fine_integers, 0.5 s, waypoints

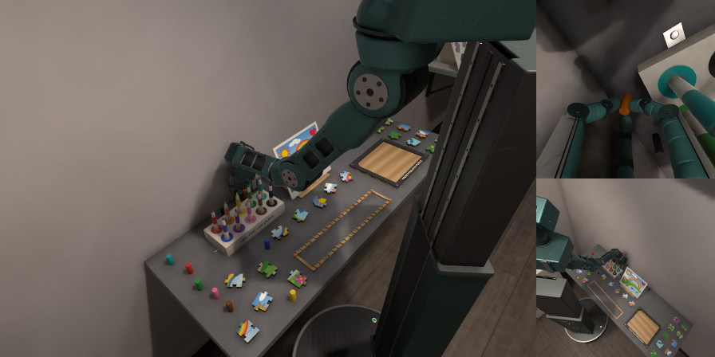R 446 -352 42, 10 -7 -99, 14 99 -6, 18, tips 0 -19 152, 13 7 151, -16 9 152. Base. Camera 204 564 873, 12 -76 -64, -99 -11 -7
44564,-35202,4164,2073,30284,-1001,1825,0,-1892,15249,1288,744,15148,-1601,924,15204,0,0,0

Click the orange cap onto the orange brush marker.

44506,-35192,3798,2096,30473,-841,1065,0,-1393,15249,1083,641,15233,-1191,719,15210,34,2,-3
